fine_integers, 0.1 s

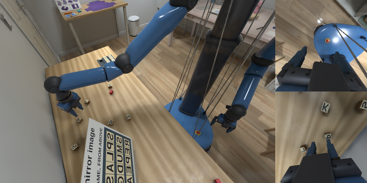R 557 -588 852, -1 0 -100, 100 5 -1, 38. L 134 211 575, 0 0 -100, -8 -100 0, 94. Base. Camera 703 -89 1448, -54 -33 -77, -46 88 -6
55702,-58752,85213,-21591,-22662,96,3773,13373,21086,57545,-31379,1293,46,9400,0,0,0

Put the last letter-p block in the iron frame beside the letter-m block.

58008,-57662,84979,-21345,-22999,37,3773,13349,21079,57553,-31381,1293,42,9400,-10,-2,3
